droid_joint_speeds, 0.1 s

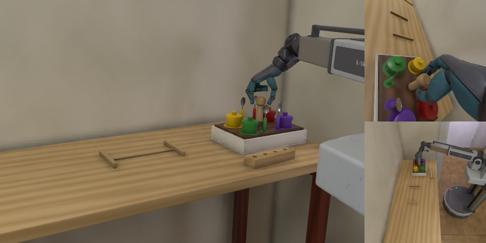R joints 10 90 201 34 -77 -72, 769 -14 156, 1 -1 -100, 53 85 -1, 46, tips 15 17 122, 24 78 123, 6 78 123, -9 32 78, -18 32 70. Torso joints 713. Base. Camera -520 707 464, 92 -30 -26, -31 -95 2

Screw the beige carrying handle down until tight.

[-0.04, 0.00, 0.213, 0.01, -1.13, -1.44, 0.50, 0.000, 0.000, 0.000, 0.000, 0.000, 0.000, 0.000, 0.000, 0.000, 0.000, 0.000, 0.000, 0.000, 0.000, 0.000, 0.000, 0.000, 0.000, 0.00]
